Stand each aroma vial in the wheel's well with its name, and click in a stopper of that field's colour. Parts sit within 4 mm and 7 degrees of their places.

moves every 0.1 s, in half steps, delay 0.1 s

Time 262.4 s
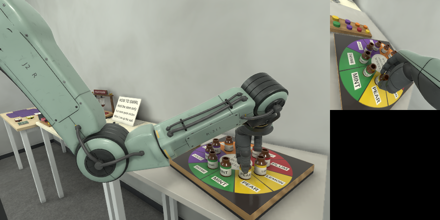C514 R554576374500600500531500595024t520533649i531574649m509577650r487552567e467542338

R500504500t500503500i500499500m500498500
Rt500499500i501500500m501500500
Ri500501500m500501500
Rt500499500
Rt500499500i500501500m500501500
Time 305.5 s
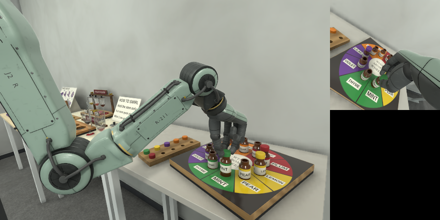C514 R541567379500600500581500559015t519538648i531569650m507575650r486552567e445549340

hold
hold
R500510500t502517495i499491497m500491496
R500518500t500501500i501500500m499500500
R500516500t500499500
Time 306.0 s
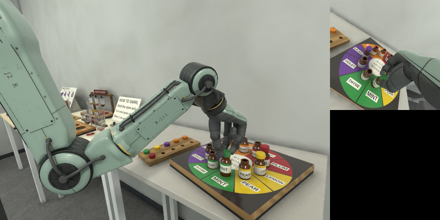C514 R541568379500600500581500559015t519537648i531569650m507575650r486552567e445549340

R500510500i499501500m500501500
hold
Rt500500499i500502500m500501500
Rt501496500i500506500m500505500
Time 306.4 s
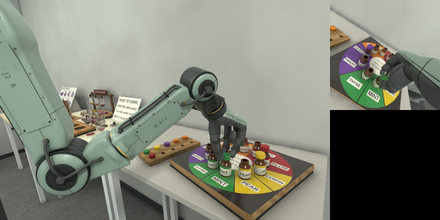C514 R541570379500600500581500559019t518535649i531570650m507576650r486552567e444549340

R500502500t501492500i500514500m501510500r500498505
R500490500t501489500i499516499m501511499r500499506
R499474502t500490500i500513500m501510500r500499506
R495456515500496500500t500495500m501505500r500499506
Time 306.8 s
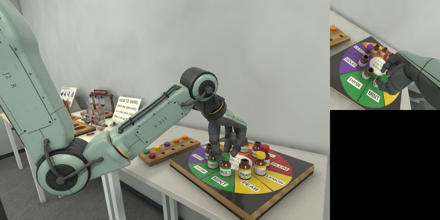C514 R541570379500600500581500559037t519527648i531583650m507586650r486550572e444549340

R490448533500494500500m501501500r500498505
R480466562499490502500r500498504
R475492587499488502500
R471508594500486500500
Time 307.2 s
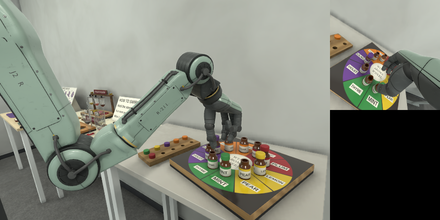C514 R538560390500600500577500564048t519522648i531590650m508590650r487548579e449548344

R471510594502484501500r500500501
R471510594502484501500
R471510594503486500500
R470514596503486500500
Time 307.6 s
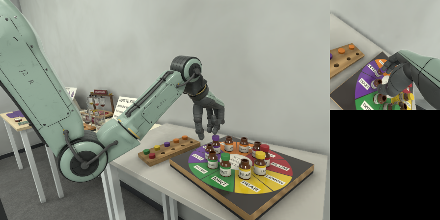C514 R533562408500600499570501571048t519522648i531590650m508590650r487548580e449547349

R470512596501484498500
R471510594500484500500
R471510594502486501500
R471512594503486500500
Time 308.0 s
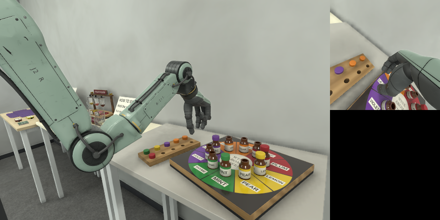C514 R526565429500600499562501579048t519522648i531590650m508590650r487548580e450546356

R471512594503486500500
R473518593503486500500
R475530584503486500500
R482548561503490500500
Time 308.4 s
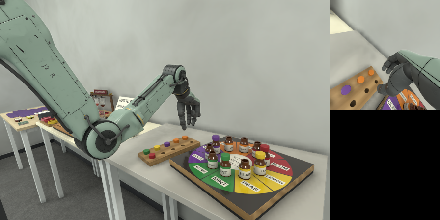C514 R520568450500600499553501585048t519522648i531590650m508590650r487548580e453543365

R488558538501494498500
R494548516
R500528503
R503516497502500501500
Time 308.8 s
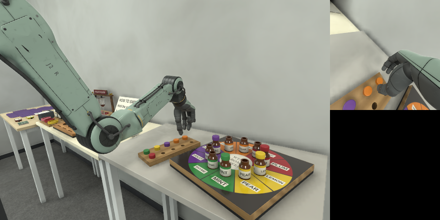C514 R516579460500600499548501588048t519522648i531590650m508590650r487548580e452542368

R501508498
R500504500
hold
hold
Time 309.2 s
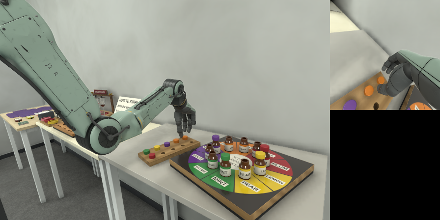C514 R517581460500600500548500588048t519522648i531590650m508590650r487548580e452542368

hold
hold
R501510498t500502500i500498500m500499500
R503520497t500505500i500495500m500495500
R501524498
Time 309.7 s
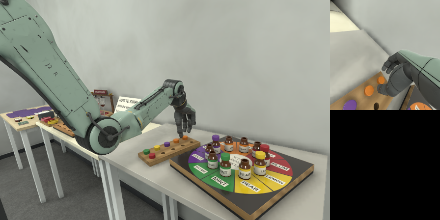C514 R517582460500600500548500588047t519523648i531589650m508589650r487548580e452542367

R498522499t500504500i500495500m500495500
R498514499t500503500i500495500m500495500
Rt500503500i500495500m500495500
Rt500504500i500495500m500495500
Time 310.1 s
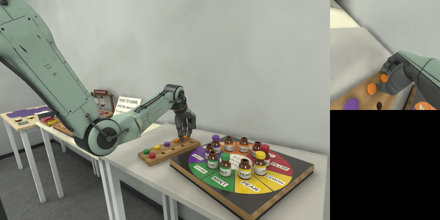C514 R517586460500600500548500588035t519528649i531583650m508583650r487548580e451543367

Rt500504500i500495500m500495500
Rt500504500i500495500m500495500
Rt500504500i499495500m500495500
Rt500505500i499494500m500495500
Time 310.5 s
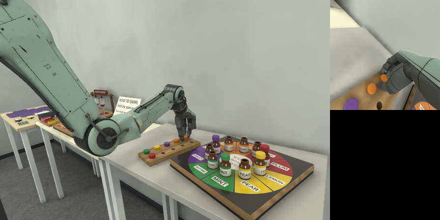C514 R517586459500600500548500588024t519532649i531576650m508576650r487548580e451543367

Rt500505500i500494500m500498500
Rt500500499i500494500m500501500
Rt500508498i499497499m499496498r500500499
Rt502522493i498492496m499489495r500500497
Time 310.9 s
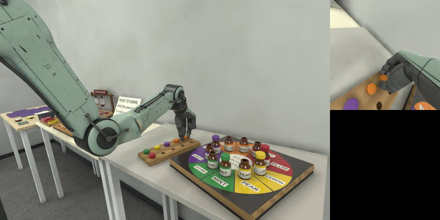C514 R517586460500600500548500588020t519533649i531571651m508574650r487548580e451543367

Rt504532489i497487494m499485494r500500496
Rt503525492i498488495m500488495r500500496
Rr500500496
Rr500500497
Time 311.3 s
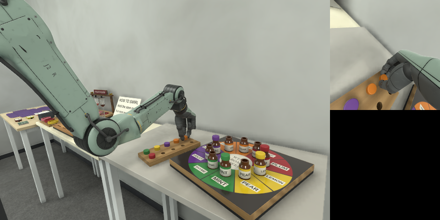C514 R517586459500600500548500588016t520536648i530571650m508573649r487548576e451543367

Ri498489496r500501497
R500498500r500501497
R500488500
R503472500r500501497
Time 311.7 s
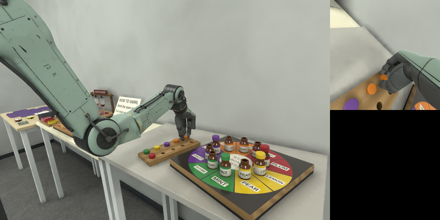C514 R517586459500600500548500588017t520536648i531571650m509573649r486549571e451543367

R510446495501502498500
R520426483500504500500
R543434463500508500500t502526492i498488496m499488495r500502499
R564454444500512500500t503529490i498486495m499486494r500502499
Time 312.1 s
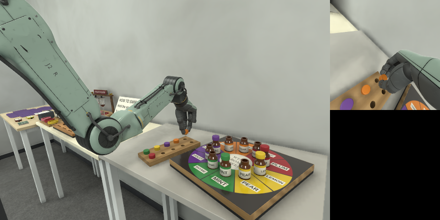C514 R520574457500600500550500587017t520536648i531571650m509573649r486550569e454541367

R576472434499514502500t503532488i497485494m498484493
R580480432499516502500t503533487i497484493m498483492
R580484432500516500500
R579484431500516500500
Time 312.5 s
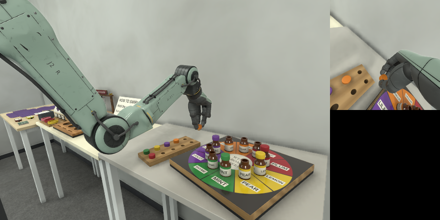C514 R534568444500600500558500581016t520537648i531571650m507573650r486552568e459540365

R579484431498516499500
R580484432498516499500
R582484430498516499500
R579486431498516499500
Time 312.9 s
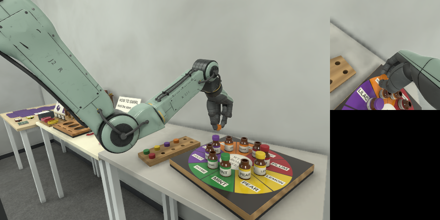C514 R552565429500600500568500574015t520537648i531570649m507573650r486552568e467538362

R573492437500516500500
R563500446500514500500
R537510466498508499500
R512516489
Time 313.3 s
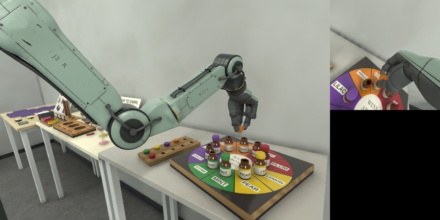C514 R568563415499600501576500565015t520537648i531570649m507573650r486552568e475535358

R500514500
R499510502
hold
hold
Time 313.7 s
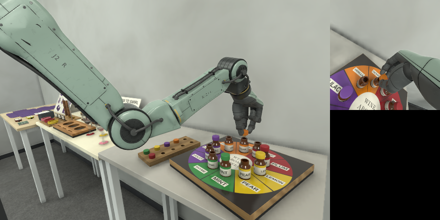C514 R570566413500600500576500565015t520537648i531570649m507573650r486552568e475535358

R500500500
hold
hold
R500506500
